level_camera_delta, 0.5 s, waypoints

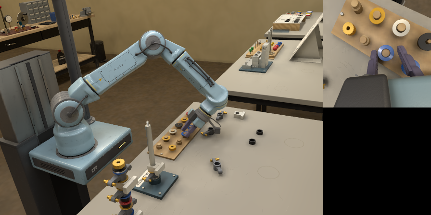R 50 634 1059, -66 74 -12, -18 0 98, 42. Base. Camera 666, -4 43 90, 100 9 0

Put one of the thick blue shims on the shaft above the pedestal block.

R499500500500500500483 B500500500
